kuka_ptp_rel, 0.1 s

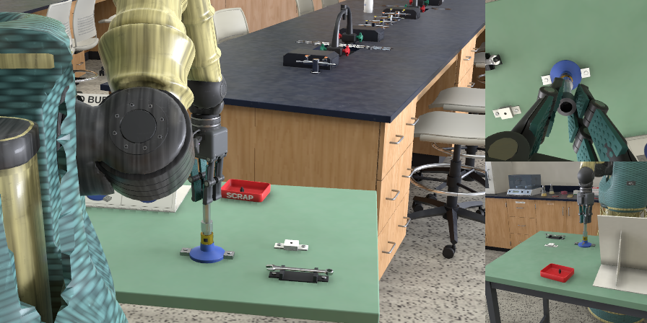R joints 142 0 -9 123 -165 21 -163, 606 -290 1011, 0 1 -100, 62 78 0, 18. Torso joints 741. Camera -848 -328 1575, 95 -3 -32, -3 -100 0

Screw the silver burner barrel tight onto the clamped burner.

PTP_REL {A1 -0.22, A2 -1.35, A3 -0.89, A4 0.03, A5 4.47, A6 0.45, A7 5.43}
GRIP(0.1)
